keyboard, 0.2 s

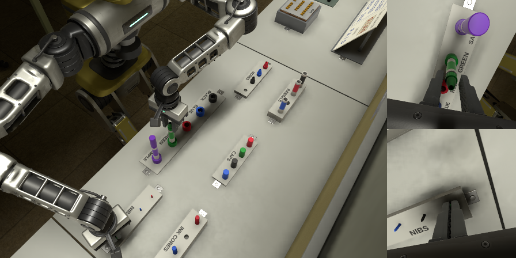R -221 872 202, 0 100 0, -73 0 -68, 2. L -74 789 524, 0 100 -1, -84 0 55, 27. Base. Camera 906, 0 84 54, 100 0 0

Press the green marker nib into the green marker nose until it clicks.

R> x2 L> q10 z6
